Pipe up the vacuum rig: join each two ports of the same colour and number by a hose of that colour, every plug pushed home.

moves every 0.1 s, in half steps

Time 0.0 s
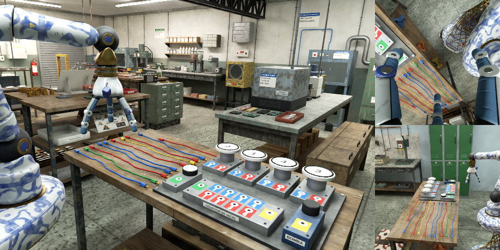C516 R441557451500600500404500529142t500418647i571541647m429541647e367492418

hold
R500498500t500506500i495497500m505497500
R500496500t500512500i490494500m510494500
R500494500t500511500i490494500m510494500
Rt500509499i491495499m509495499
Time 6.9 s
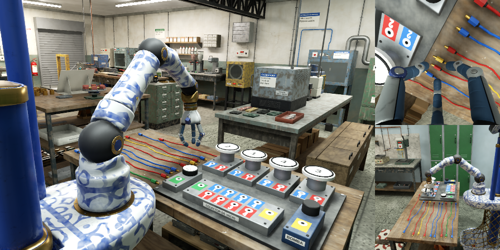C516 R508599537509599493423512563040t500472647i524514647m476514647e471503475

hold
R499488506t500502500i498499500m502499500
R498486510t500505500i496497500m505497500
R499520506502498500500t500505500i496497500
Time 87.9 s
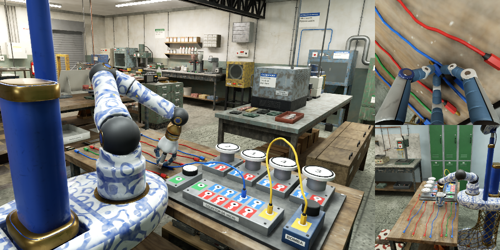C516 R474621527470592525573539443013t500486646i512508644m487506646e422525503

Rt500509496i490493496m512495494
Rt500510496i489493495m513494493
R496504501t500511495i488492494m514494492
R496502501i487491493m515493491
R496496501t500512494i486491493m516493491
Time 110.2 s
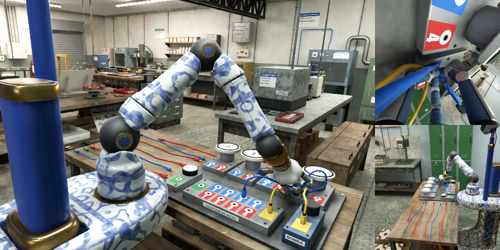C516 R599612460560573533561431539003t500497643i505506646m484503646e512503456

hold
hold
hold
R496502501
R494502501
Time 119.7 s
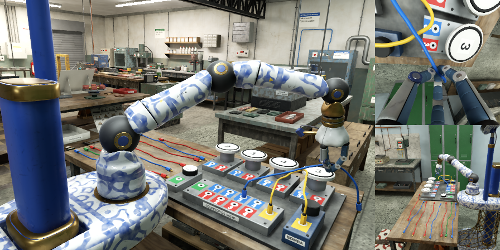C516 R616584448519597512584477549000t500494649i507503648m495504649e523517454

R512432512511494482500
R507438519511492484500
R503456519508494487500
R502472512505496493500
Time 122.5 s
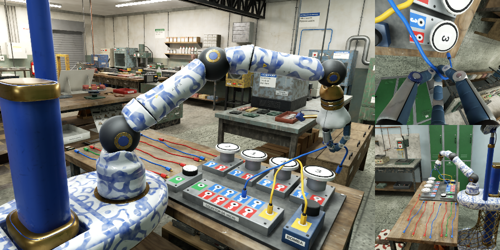C516 R618570452531593521577463551000t500494649i507502649m496504649e518509453

hold
hold
hold
hold
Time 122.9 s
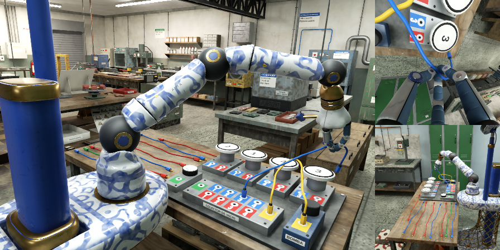C516 R618570452531593521577463551000t500494649i507502649m496504649e518509453

hold
hold
R500492502
R499482506
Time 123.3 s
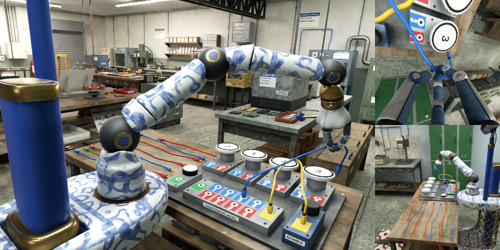C516 R618570452531593521577463551000t500494649i507502649m496504649e518509453

R497466516500498500500
R493452527498496500500
R485440542498492500500
R476436559500488500500
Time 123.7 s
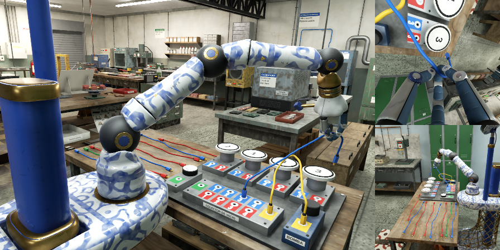C516 R616561458530593521576463554000t500494649i507502649m496505649e516507454

R468442570502484500500
R461450577500480500500
R455458580500476500500e469482527
R449464579500474502500e469482527
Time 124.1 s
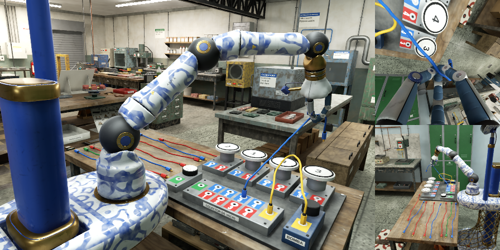C516 R608551473527593525568463563000t500494649i508501649m496504649e510502458

R447472578500470502500
R443476576497468504500
R439482573495466503500
R436486571495464503500
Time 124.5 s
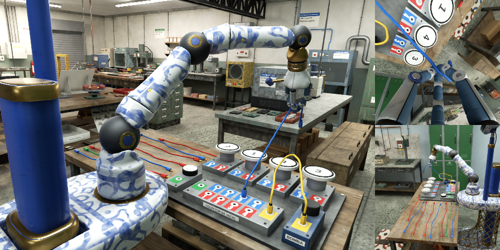C516 R596546488520594528553466578000t500493649i508501649m496504649e503498463

R432490566495464505500
R431494564493464505500
R429498561491462505500
R427502559491462503500
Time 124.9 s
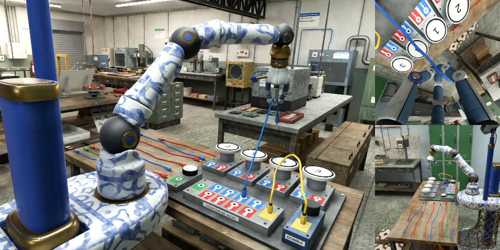C516 R581546501510596527531471590000t500493649i508500649m496504649e496494466

R426504555491462503500e466490521
R425508552491462503500
R423512552491462503500
R421514548489464502500
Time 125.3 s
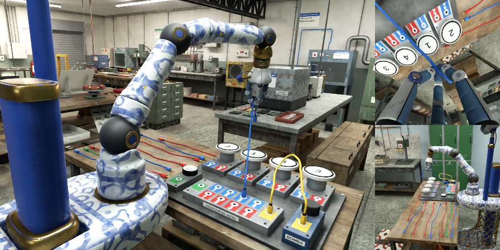C516 R566548511502597523506477597000t500493649i508500649m496504649e488491469

R419516548490464500500
R417520547490464500500
R416522545490464500500
R416526543490466498500
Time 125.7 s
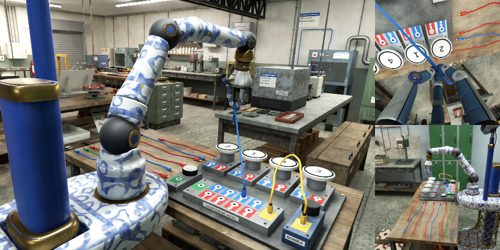C516 R549553520497599515481484597000t500493649i508500649m496504649e480488470

R414532541490470498500
R413536538492472499500e456492509
R413542536492474499500e458492509
R413548536492476499500
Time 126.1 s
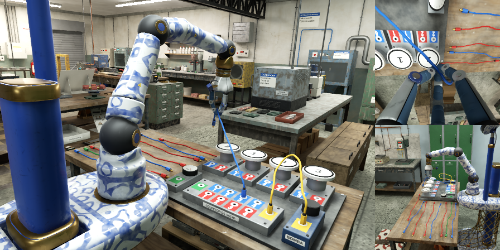C516 R532561526497600509461491592000t500493649i508500649m497504649e471486471

R418556533494480499500
R423564526496484497500
R430574519496490499500
R439580514498496500500
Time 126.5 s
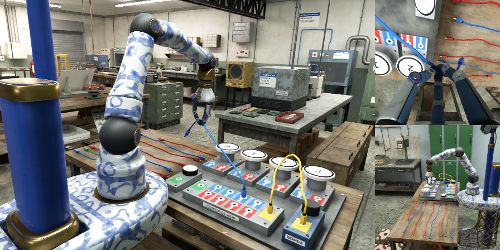C516 R516575532497600505451495587000t500494649i508501649m497504649e465486473

R450588508
R459592503
R472594495
R486592490e503522533
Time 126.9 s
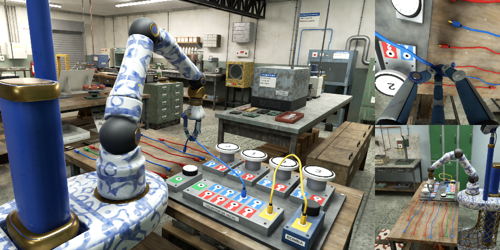C516 R508594533497600504450495587000t500494649i508501649m497505649e464488477

R496582485
R503572484
R505560481
R507550483
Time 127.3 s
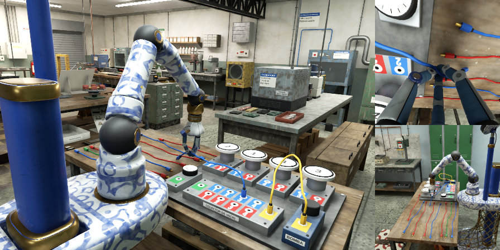C516 R508610529497600504450495587000t500494649i508501649m497505649e467493483

R507538485
R508530489
R506518491
R503512494
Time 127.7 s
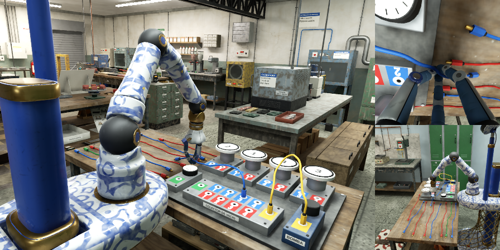C516 R510616527497600504450495587000t500494649i508501649m497505649e470495485

hold
hold
hold
hold
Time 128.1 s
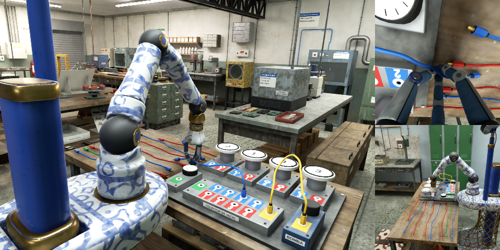C516 R510617526497600505450495587000t500494649i508501649m497505649e470495485

hold
hold
hold
hold
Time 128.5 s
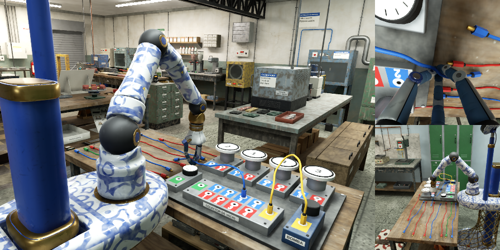C516 R510617526497600505450495587000t500494649i508501649m497505649e470495485

Rm514489490
R499500504t500505496i490498494m506493494
R497500506t500487499i507507498m489503498
R497500508t500476499i520514498m476511498
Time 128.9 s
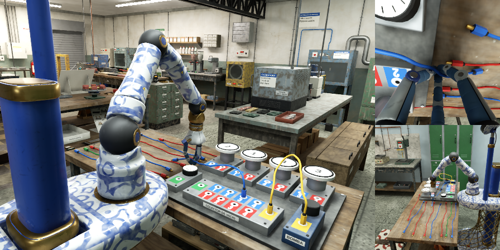C516 R509617527497600505450495587005t500489647i510504647m493505647e470496486

R497498508t500474499i522516499m476512499
R496498510t500477498i520513499m482510500
R496500510t500488498i509506500
R496500510t500497500i502502500
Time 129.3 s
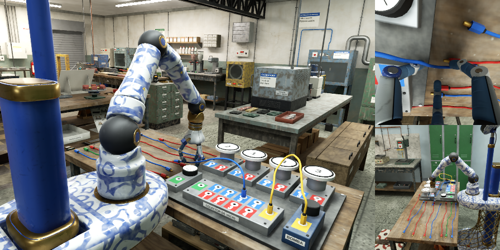C516 R509617529497600504450495587055t500463646i531518646m471517647e470496486

R496500510t500502500i499500500
R497500508t500503501
R497500504
R498498502
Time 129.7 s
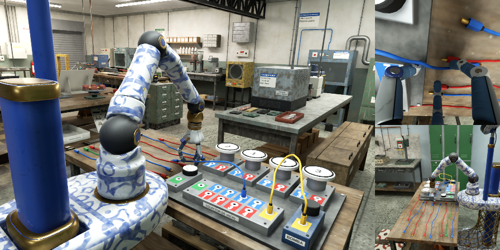C516 R508617531497600505450495587053t500465647i530518646m471517647e469497487

R500492500
R500484500
R498472502
R495460503
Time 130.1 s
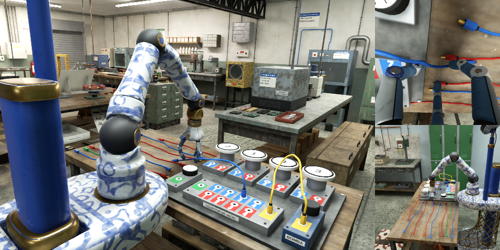C516 R508613531497600505450495587053t500466647i530518646m471517647e468495486

R491454507
R489454508
R488456510e478486486
R488458510
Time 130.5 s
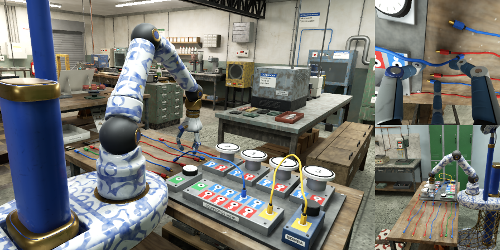C516 R506603533497600505450494587053t500466647i530518646m471517647e465491482

R490468509
R493480505
R497492504
hold
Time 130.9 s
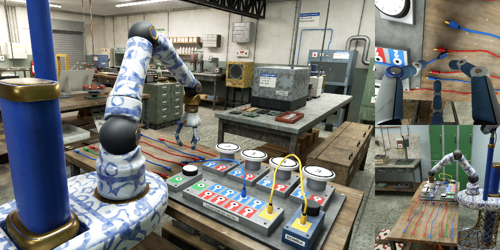C516 R504599534497600505450495587053t500466647i530518646m471517647e463490480

R500500500
hold
hold
R500504502
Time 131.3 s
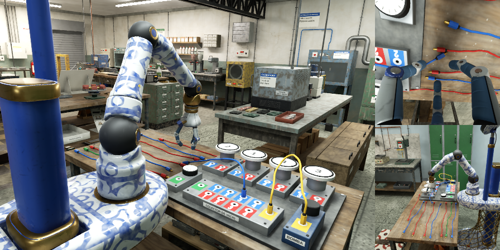C516 R504599534497600505450495587053t500466647i530518646m471517647e463490480

R497514506504500503500
R494524509509498506500
R494534511517500509500
R496538510518500511500
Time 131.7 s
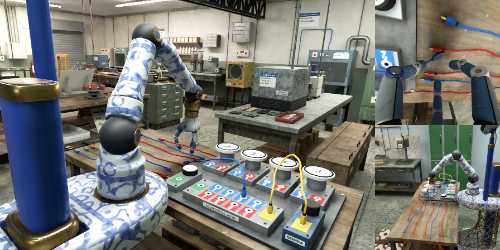C516 R503605536493599513451485586053t500466647i530518646m471517647e466491481

R497540508520500511500
R497540504520500511500
R500538500522500512500
R502536498519500509500
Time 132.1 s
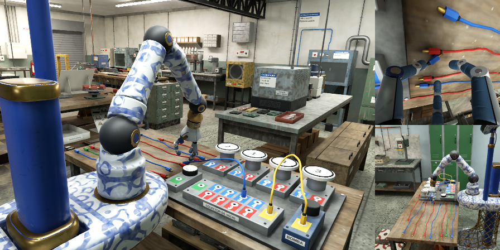C516 R503614537484595527452469582053t500466647i530518646m471517647e475493480

R502536498
R500528500504500503500
R498518500
R494510497
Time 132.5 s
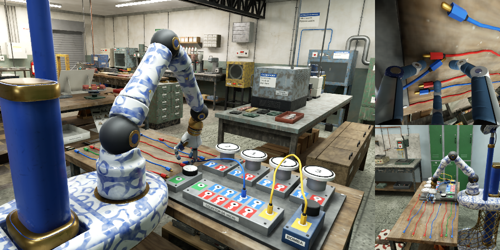C516 R502619537483594529453466581053t500466647i530518646m471517647e481495481

R490504496
R483500493
R477498492
R475500492
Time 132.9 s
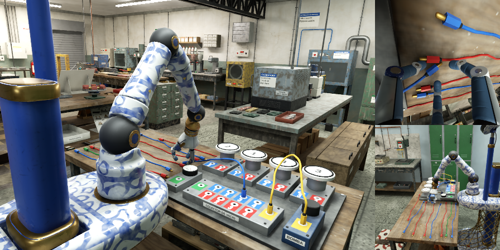C516 R499619536483594529453466581053t500466647i530518646m471517647e480495480

R475500492
R483492493
R494482497
R502474498
